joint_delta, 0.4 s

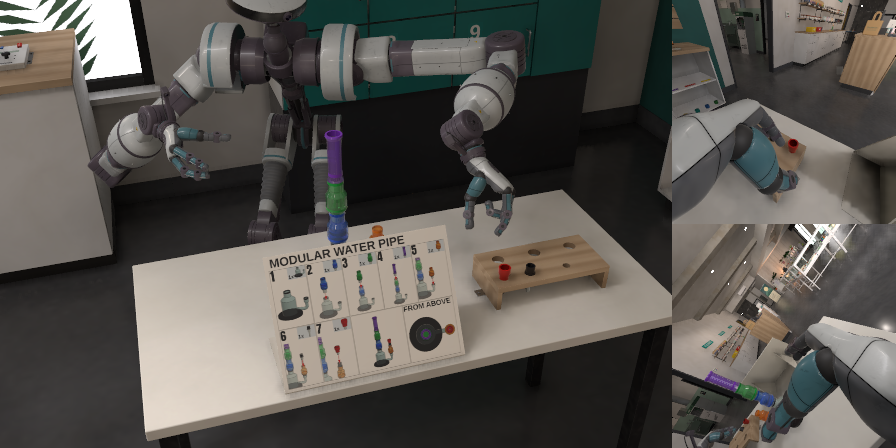R joints 67 45 -19 133 56 -50 105, 674 -65 1070, 14 98 -11, 98 -16 -13, 119, tips 21 -14 152, 30 130 154, 6 130 155. L joints 14 98 18 108 51 -62 119, 746 629 934, 52 -17 -84, -30 -95 2, 31, tips 22 -22 153, 22 -93 155, 9 -54 92. Torso joints 290. Base. Camera 2367 525 1979, -83 -14 -54, -14 99 -4

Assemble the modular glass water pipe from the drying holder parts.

Rt500500500i500500500m500500500 L480488485397500564455499t500500500i500500500m500500500 B500500500
